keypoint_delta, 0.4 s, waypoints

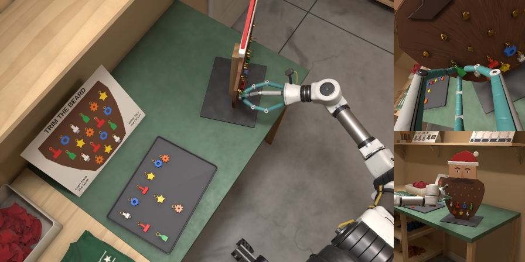R 136 1227 635, -91 38 16, 41 87 26, 21, tips 0 -15 198, 19 10 200, -12 7 198. Base. Camera 1415, -3 93 38, 100 3 0

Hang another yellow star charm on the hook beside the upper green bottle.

R503498499495490496504511502t500493501i502501500m493505501
